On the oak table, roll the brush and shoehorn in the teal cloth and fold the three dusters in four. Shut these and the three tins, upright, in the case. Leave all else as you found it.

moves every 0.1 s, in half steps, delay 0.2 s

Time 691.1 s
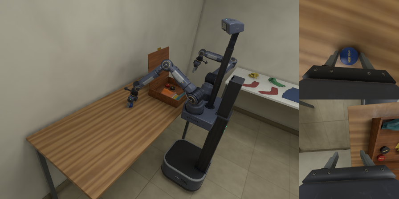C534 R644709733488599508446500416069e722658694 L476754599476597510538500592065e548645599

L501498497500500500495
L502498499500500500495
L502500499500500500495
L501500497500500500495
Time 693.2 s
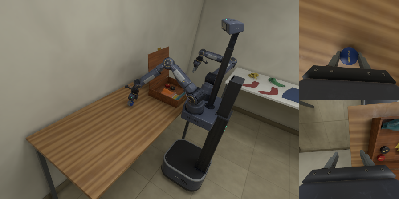C534 R644709733488599508446500416069e722658694 L478747599476597511539500592054e553638598

L556460516500506500500
L555462514500506500500
L555462514499506498500
L555460514499508498500
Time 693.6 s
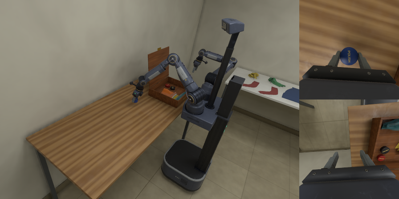C534 R645709733488599508446500416069e722658694 L488739602476596511543500590054e560630598

L557460515500508500500
L556462513500506500500
L556464516500506500500
L561472525500510500500
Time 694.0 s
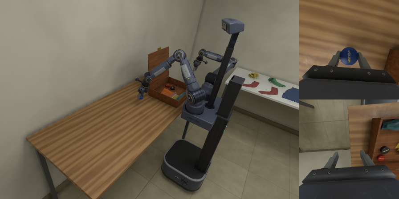C534 R644709733488599508446500416069e722658694 L500731605477597512548500588054e571621597

L568484534499512498500
L571488539501514497500
L571490539502514499500
L571490539500514500500
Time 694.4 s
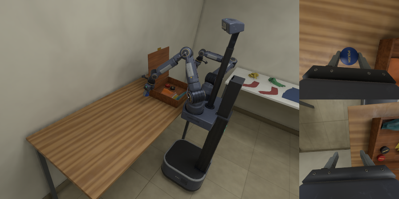C534 R644709733488599508446500416069e722658694 L513726611478597514553500585054e583615597

L573490543500514500500
L573490543500514500500
L571490539500514500500
L571490539500514500500
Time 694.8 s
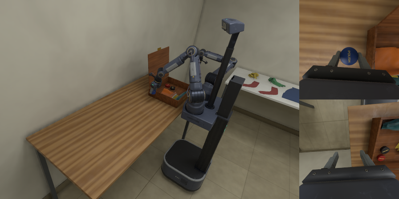C534 R645709733488599508446500416069e722658694 L528724620480597516562500579054e594612597

L571490542502514499500
L569494548502514499500
L562500552500514500500
L538500533500510500500
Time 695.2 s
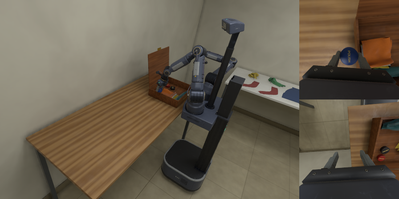C534 R645709733488599508446500416069e722658694 L544722629481597518570500572054e606610596

L514500513
hold
hold
hold
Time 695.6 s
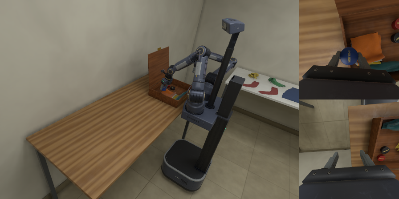C534 R645709733488599508446500416069e722658694 L552722637483597519575500567054e612611598

hold
L526498522500506500500
L551500549500512500500
L565502560500514500500
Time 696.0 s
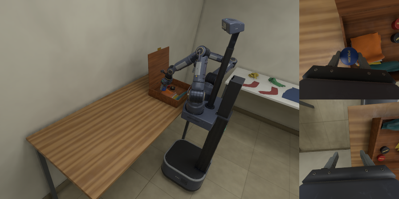C534 R644709733488599508446500416069e722658694 L553722637483597520575500567054e612611598

L565502560500514500500
L562502559502514499500
L565500560502514499500
L564500558500514500500
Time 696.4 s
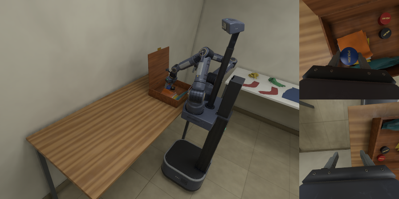C534 R645709733488599508446500416069e722658694 L568723652485597521582500557054e623615602

L565502560500514500500
L563502561502514499500
L562504559502514499500
L553514552500512500500
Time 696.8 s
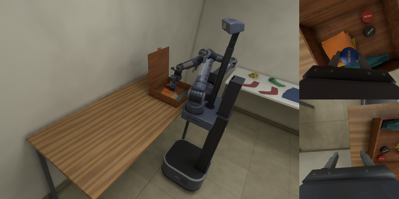C534 R645709733488599508446500416069e722658694 L580723663487597522587500550054e629618604

L546526547500510500500
L542532548502508499500
L539532547502508499500
L538532545502508499500
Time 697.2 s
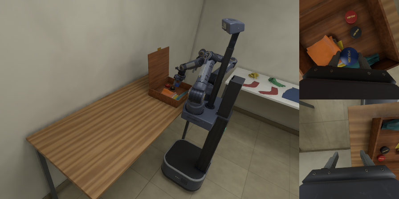C534 R645709733488599508446500416069e722658694 L591727675489597523591500542054e635624609

L539534542500506500500
L525534527501504502500
L510534510
L504534502
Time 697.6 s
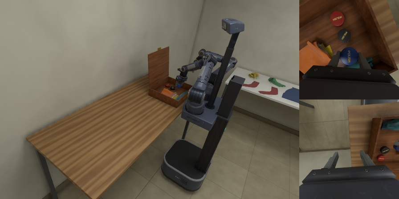C534 R645709733488599508446500416069e722658694 L600736685490597523593501538054e638634616

L501534502
L504534502
L504534502
L504534502e488518516
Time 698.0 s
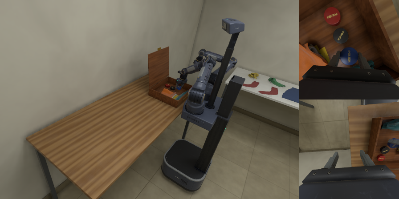C534 R644709733488599508446500416069e722658694 L600743686490597524593500537054e638637618

L503532501e487518514
L502518499e496512509
Le500506504
L501498497
